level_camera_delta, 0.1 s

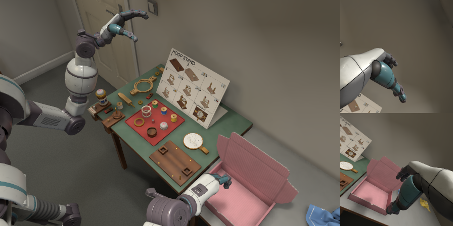R 111 841 369, 31 94 15, 70 -33 64, 102, tips 22 -3 153, 30 118 155, 6 120 154. L -145 577 991, 94 -6 -33, -29 36 -89, 102, tips 21 4 153, 33 -116 154, 9 -119 154. Base. Camera 1164, -2 75 66, 100 3 0

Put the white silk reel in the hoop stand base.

R500500500500500500482t500511500i500490500m500489500 L485535506508509513484t500493500i500511500m500511500
